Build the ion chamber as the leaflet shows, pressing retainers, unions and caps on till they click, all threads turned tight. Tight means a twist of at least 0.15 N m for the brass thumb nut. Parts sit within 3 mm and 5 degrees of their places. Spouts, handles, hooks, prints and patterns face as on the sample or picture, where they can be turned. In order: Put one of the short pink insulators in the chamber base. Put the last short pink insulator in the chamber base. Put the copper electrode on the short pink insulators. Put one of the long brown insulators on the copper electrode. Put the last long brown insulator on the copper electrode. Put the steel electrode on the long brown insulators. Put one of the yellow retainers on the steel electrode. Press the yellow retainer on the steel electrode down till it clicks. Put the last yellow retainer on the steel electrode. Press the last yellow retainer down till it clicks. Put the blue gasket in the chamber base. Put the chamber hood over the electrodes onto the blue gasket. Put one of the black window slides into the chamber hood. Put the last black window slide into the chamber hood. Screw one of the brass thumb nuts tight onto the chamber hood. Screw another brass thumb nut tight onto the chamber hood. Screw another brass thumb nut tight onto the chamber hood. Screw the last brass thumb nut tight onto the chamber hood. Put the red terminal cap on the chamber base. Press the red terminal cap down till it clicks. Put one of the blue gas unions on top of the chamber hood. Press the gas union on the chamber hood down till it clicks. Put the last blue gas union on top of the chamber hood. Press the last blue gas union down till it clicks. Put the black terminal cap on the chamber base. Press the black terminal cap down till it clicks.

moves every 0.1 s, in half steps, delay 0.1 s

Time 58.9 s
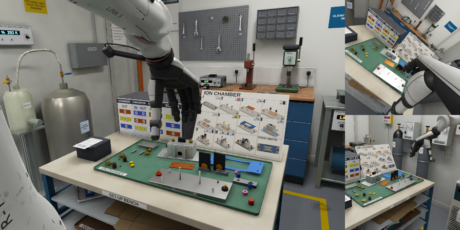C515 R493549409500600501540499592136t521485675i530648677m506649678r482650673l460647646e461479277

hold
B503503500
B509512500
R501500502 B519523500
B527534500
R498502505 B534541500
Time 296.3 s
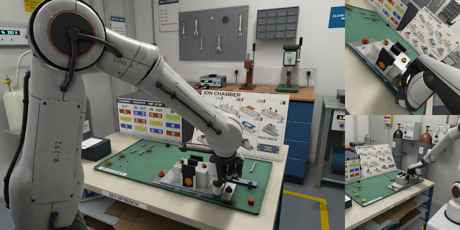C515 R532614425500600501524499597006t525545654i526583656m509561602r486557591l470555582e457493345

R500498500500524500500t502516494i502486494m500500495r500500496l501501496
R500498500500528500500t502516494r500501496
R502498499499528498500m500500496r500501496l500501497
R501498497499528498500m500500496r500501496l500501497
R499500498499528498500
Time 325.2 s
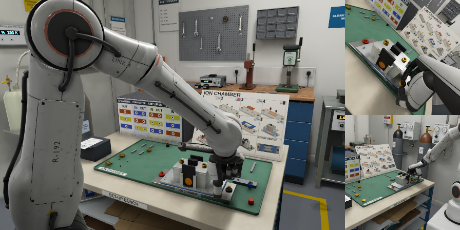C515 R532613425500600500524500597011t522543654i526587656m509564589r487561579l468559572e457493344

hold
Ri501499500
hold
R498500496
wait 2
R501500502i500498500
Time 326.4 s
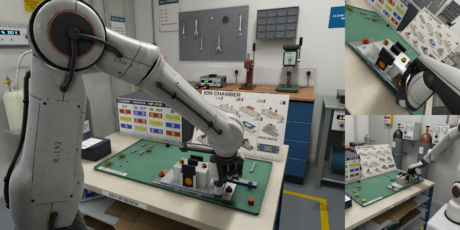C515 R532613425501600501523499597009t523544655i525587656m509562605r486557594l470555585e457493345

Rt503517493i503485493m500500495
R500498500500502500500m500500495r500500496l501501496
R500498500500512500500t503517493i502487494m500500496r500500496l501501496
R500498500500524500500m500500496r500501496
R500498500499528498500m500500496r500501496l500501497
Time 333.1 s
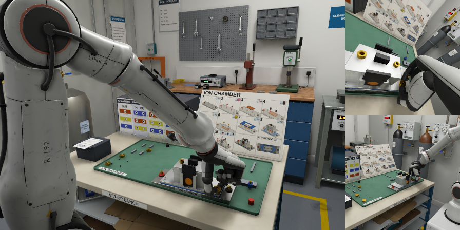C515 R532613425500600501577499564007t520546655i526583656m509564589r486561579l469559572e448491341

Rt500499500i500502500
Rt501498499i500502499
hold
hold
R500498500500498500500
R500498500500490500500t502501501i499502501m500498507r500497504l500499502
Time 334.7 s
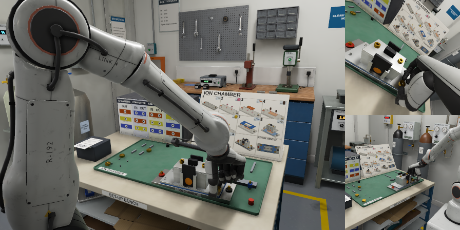C515 R532613425501600501544499590010t524544655i525589656m509561605r486557593l470555583e453492342

R502502499500472500500
R499500498501490502500
hold
hold
R501500502500498500500t500501499
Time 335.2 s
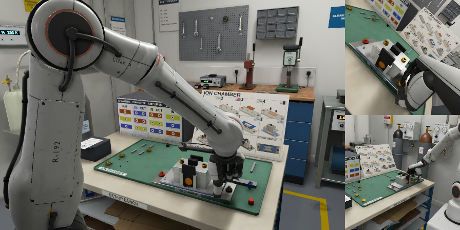C515 R532613425501600501524499597011t524543655i525589656m509562605r486557593l469556585e457493344

Rt500503500i500497500
R501500502t500501500i501495500
hold
Ri501495500
Rt500504498i500497498
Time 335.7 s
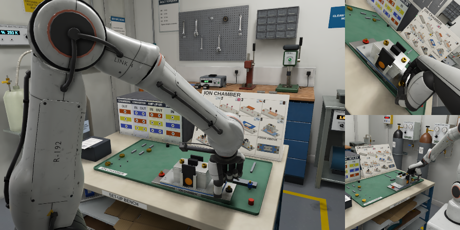C515 R532613425501600501523499597009t524543655i526585657m509562605r486557593l469556585e458493345

Rt501511495i501492495m500500496r500501497l501500497
Rt502518493i503486492r500500496l501501496
Rt502519492i503485492m500500495r500500496
R500498500500502500500t502519492i503484492m500500495r500500496l501501496
R500498500500512500500r500500496
R500496500500522500500m500500496r500501496l500501497
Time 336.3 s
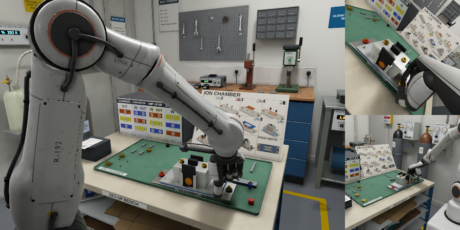C515 R532613425501600501523499597007t525545654i526584655m509562599r486557589l470557580e458493345

R500496500500528500500m500500496r500501496l500501497
R500498500500530500500
R500498500500530500500m500500496r499501496l500501497
R502498499500528500500m500500496l500501497
R500498500500528500500
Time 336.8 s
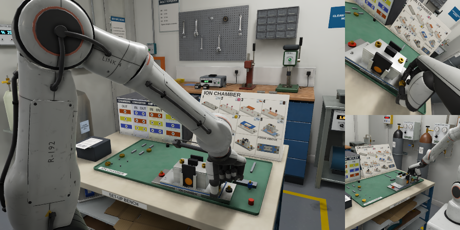C515 R532613425500600501546499589006t523545654i526583655m509562593r486558583l470558575e453492343

R500498500499528498500m500501497r500502498l500501498
R500498500499528498500
R501498497499526498500
R502498499498524501500
R500498500498522501500t507518493i502486493m500501500r499501499
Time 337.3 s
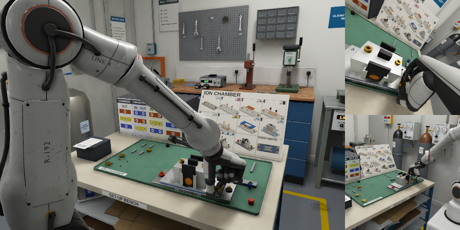C515 R532613425500600501567499574006t521546654i527583655m509563589r486560580l469560572e449491341

R502498499499520498500
R502496499499514498500
hold
hold
R502498499500500500500
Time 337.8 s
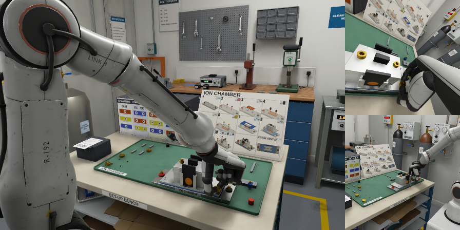C515 R532613425500600501577499564006t520546654i527582655m509564589r485561579l469560572e448491341

hold
Rt509518492
Rt507514494i501490495
Rt502505498i500496498
R499498498500500500500t499500500i500501500
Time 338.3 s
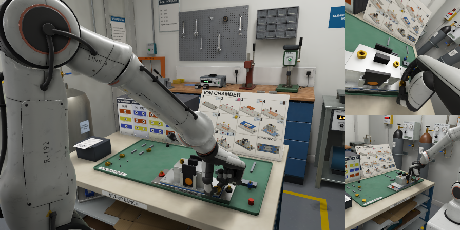C515 R532613425500600501577499564006t521546654i527582655m509564589r485561579l469560572e448491341

R498498496500492500500t499499500
R498496496498484501500t500498500i500502500
R498496496498480501500t501498500i500501500
R498498496500478500500t501498500i500501499
R497498499502478499500t501500500
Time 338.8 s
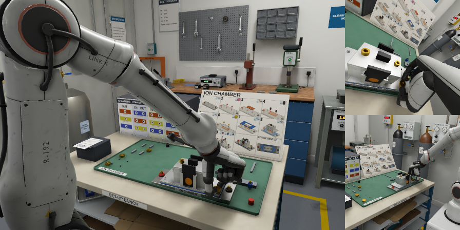C515 R532613425500600500570500572010t520543654i526586656m509564589r485561579l469560572e449491341

R497498499500474500500
R499498498501470502500t500501500r501500500l499500500
R500498500501466502500
R500498500502462499500
R500500500502454499500
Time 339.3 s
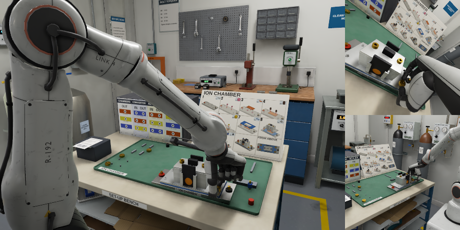C515 R532613425500600500549500587011t521543654i526587656m509564589r486560579l468560572e451492342

R500502500501458502500r499500500l501500500
R499500498501476502500i501498499
hold
R498500496500500500500
R499500498
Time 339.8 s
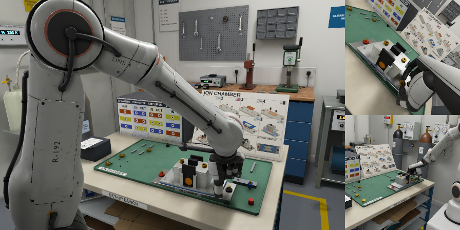C515 R532613425500600501523499597011t521543654i527587655m509564589r486560579l468560572e457493344

Ri500498500
Ri499498500
R500500500500498500500
R501504502
R503504503t504506500i499501501m500498517r500497515l502496513
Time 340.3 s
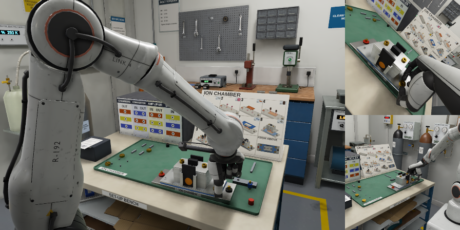C515 R532613425501600500523499597010t521543654i526586655m509564589r486560579l468560572e457493344

Rt504503499i499500500r500497514
Rt504510496i501493497m500499509r500499508l502498507
Rt503516493i502486493m500500496r500501496l501501497
Rt503520492i503483492m500500495r500500496l501501496
Ri503485492m500500495r500500496l501501496
